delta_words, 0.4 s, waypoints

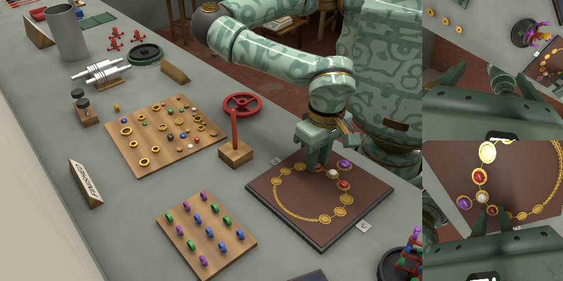R 185 557 538, -1 100 0, -85 0 -52, 25. L 437 363 289, 0 100 0, -82 0 57, 110. Base. Camera 1450, -6 66 75, 100 8 0

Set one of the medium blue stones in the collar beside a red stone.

R left 5 up 31 away 8 cw 3 L right 0
